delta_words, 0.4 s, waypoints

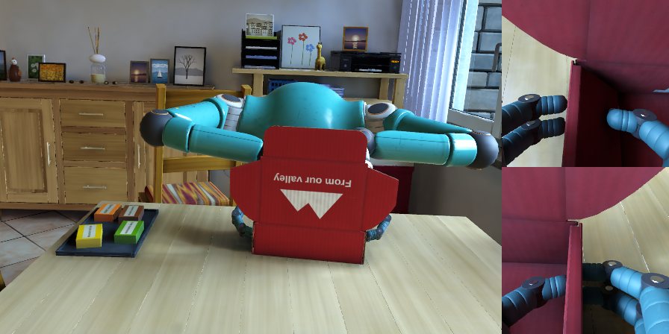R 14 394 965, -20 65 -73, -98 -16 12, 5, tips 0 -22 129, 12 1 131, -12 -1 129. L 238 380 941, -10 77 -63, -99 -1 15, 35, tips 0 28 129, 12 -24 130, -12 -24 130. Base. Camera 422, 1 24 97, 100 -3 0

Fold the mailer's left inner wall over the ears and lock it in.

R left 2 down 9 tipnear 1 tipleft 2 close 4t500516492i500486491m500489493 L right 5 down 7 near 3 tipnear 1 tipright 2 close 7t500496500i500502500m500502500 B500500500
